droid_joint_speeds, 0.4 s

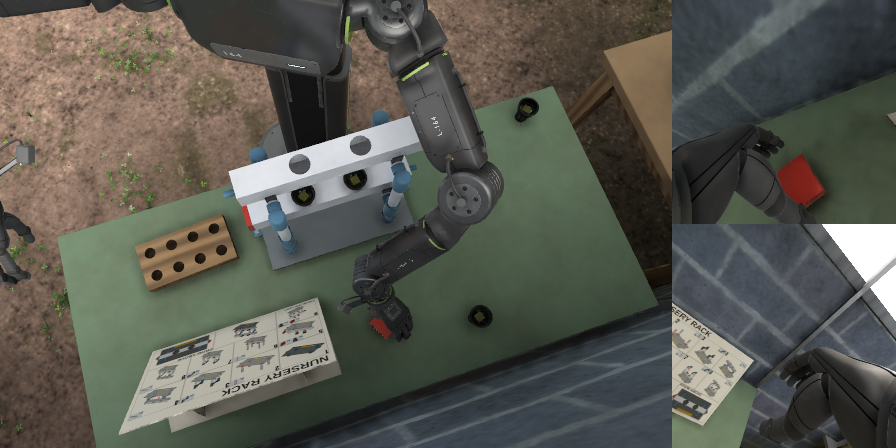R joints 96 74 -85 113 76 -51 25, 552 -279 479, 24 9 -97, 91 33 26, 52, tips 13 7 105, 18 71 105, 3 71 106, -11 72 102, -23 74 92. L joints 65 41 -119 80 30 -60 139, 512 324 48, 9 -6 -99, -53 -85 0, 81, tips 13 9 104, 18 -87 104, 3 -87 105, -11 -88 103, -23 -86 87. Torso joints 858. Base. Camera 586 223 1215, -24 -5 -97, -20 98 0

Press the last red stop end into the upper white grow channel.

[0.00, 0.00, 0.00, 0.00, 0.00, 0.00, 0.00, 0.45, 0.000, 0.015, 0.000, -0.002, -0.015, 0.000, 0.002, -0.014, 0.000, 0.002, -0.015, 0.000, 0.000, -0.012, 0.000, -0.04, -0.02, -0.01, -0.06, -0.03, 0.05, 0.00, 0.00, 0.000, 0.000, 0.000, 0.000, 0.000, 0.000, 0.000, 0.000, 0.000, 0.000, 0.000, 0.000, 0.000, 0.000, 0.000, 0.000, 0.000, 0.000, 0.000]
